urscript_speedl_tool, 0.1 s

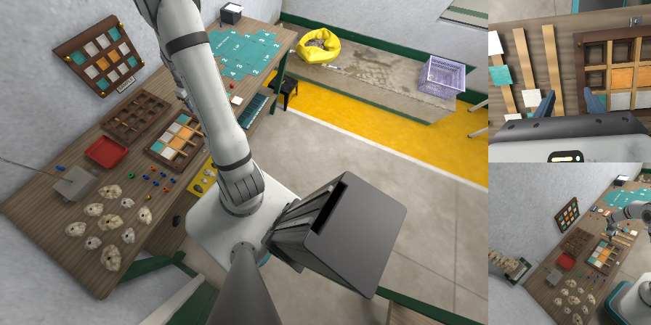R -228 593 567, 10 99 -4, -50 1 -87, 56. Base. Camera 1486, 0 91 41, 100 0 0

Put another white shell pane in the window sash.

speedl(in_tool([-0.037, -0.266, 0.028, -0.05, -0.24, 0.00]), a=5)
rq_move(125)
set_base([0.000, 0.000, 0.00])
